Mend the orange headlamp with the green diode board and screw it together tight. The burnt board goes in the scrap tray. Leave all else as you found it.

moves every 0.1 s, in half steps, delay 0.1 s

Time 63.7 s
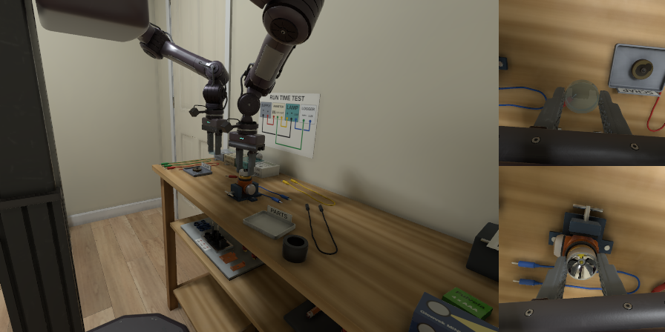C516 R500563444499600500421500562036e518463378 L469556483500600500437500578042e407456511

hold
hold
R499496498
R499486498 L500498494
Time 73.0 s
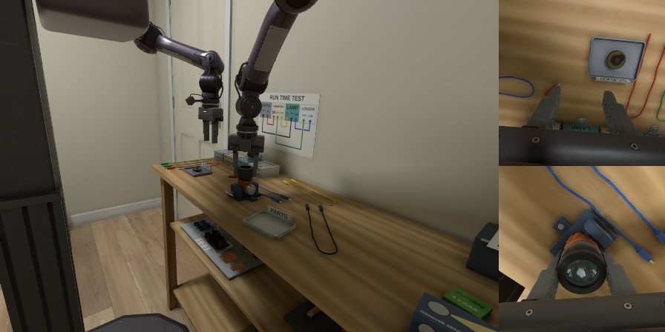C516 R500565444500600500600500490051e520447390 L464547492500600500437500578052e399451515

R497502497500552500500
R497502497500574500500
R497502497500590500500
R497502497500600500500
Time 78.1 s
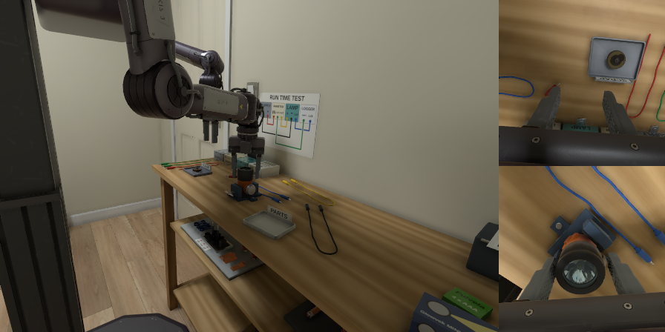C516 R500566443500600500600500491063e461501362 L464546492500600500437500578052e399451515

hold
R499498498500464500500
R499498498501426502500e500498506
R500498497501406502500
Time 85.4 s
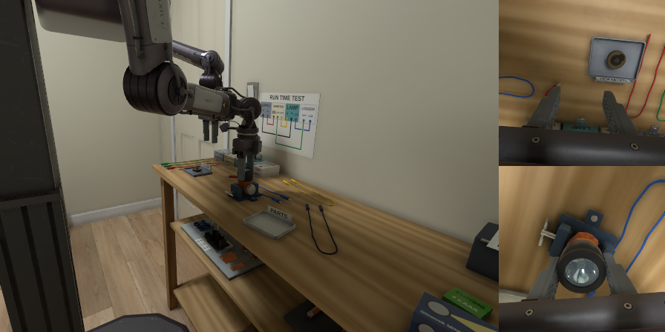C516 R500566443500600500559500581051e457500372 L464546492500600500437500578052e399451515

R499500498500606500500e500500503
R499500498500602500500e498500504
R499500498500586500500e500500506
R499500498500566500500e501500504
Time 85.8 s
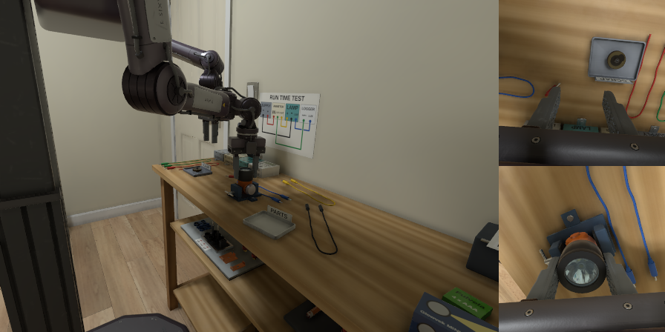C516 R500566443500600500597500525051e457500371 L464546492500600500437500578052e399451515

R499500498500548500500
R499500496500536500500
R499498498500520500500
hold
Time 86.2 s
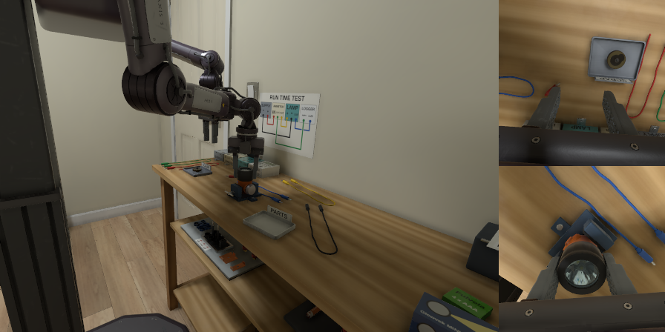C516 R500566444500600500599500488051e456500372 L464546492500600500437500578052e399451515

R499498496500510500500
hold
R499498496500510500511
hold
R499496496
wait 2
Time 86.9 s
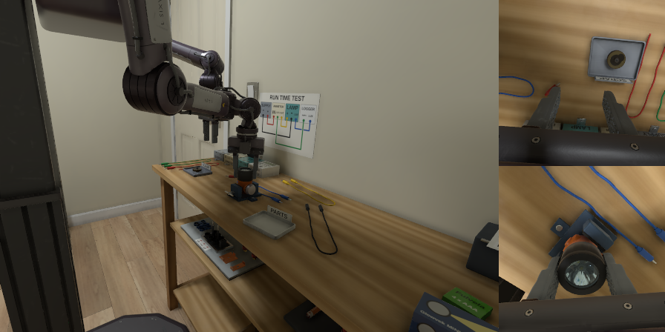C516 R500566444500600500599500487052e456500372 L464546492500600500437500578052e399451515

R500496497500506500500
R502492499500500500500
R502474499500488500500
R503452497500476500500
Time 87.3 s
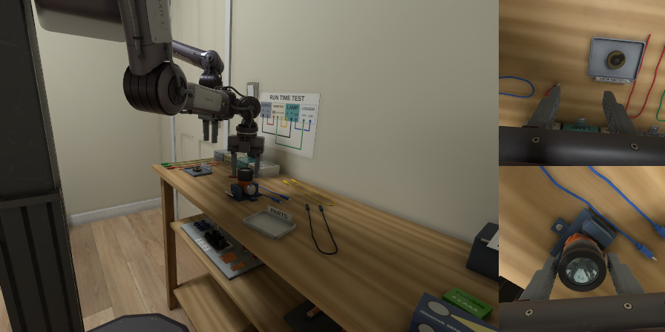C516 R500563444500600500599500488062e458500371 L464546492500600500437500578052e399451515

R501426492500468500500e555502463
R501406480501464502528
R504410456501464502500
R506426439500464500500
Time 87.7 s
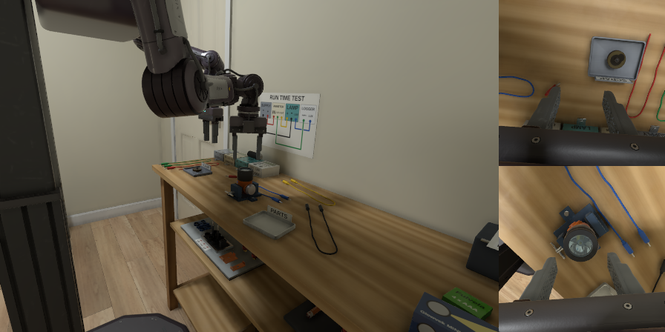C516 R501547441500600501599500511062e468500363 L464546492500600500437500578052e399451515

R505452445498464501500
R504474462498470501500
R501490480500482500500
hold
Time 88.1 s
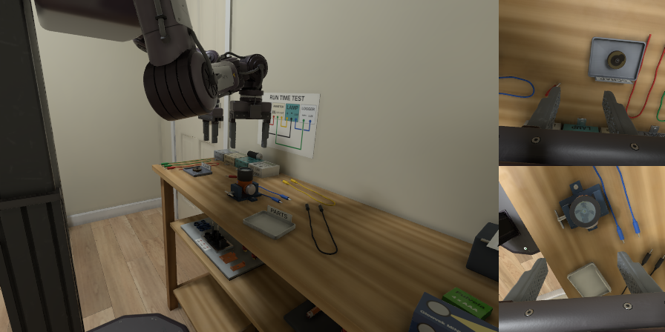C516 R502538431500600500594500535090e473500351 L464546492500600500437500578052e399451515

hold
hold
hold
hold
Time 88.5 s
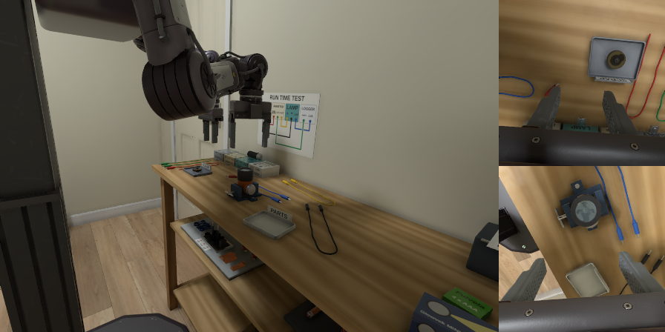C516 R502538431500600500594500535090e473500351 L464546492500600500437500578052e399451515

hold
hold
hold
hold
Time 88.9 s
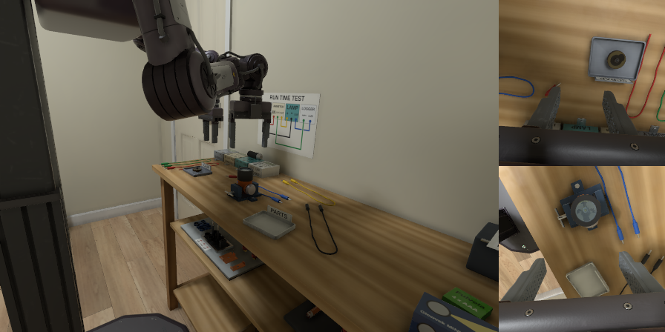C516 R502538431500600500594500535090e473500351 L464546492500600500437500578052e399451515

hold
hold
hold
hold
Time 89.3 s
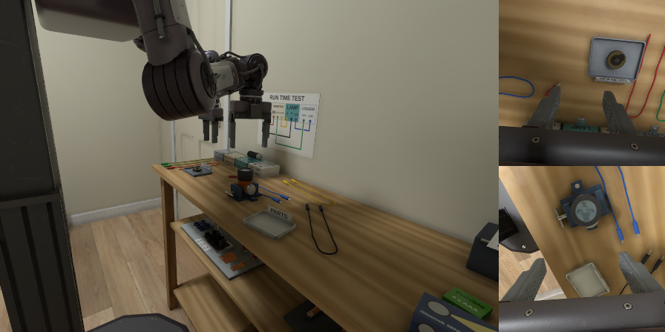C516 R502538431500600500594500535090e473500351 L464546492500600500437500578052e399451515

done
